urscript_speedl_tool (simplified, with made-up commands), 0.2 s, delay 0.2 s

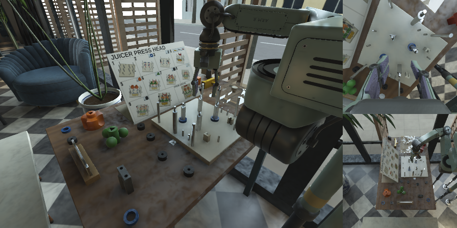R 120 268 570, 1 100 0, 95 0 -32, 56. Base. Camera 422, -1 54 84, 100 1 0

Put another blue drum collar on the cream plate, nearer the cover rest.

speedl(in_tool([-0.091, -0.222, -0.003, 0.00, 0.00, 0.00]), a=5)
rq_move(137)
set_base([0.000, 0.000, 0.00])
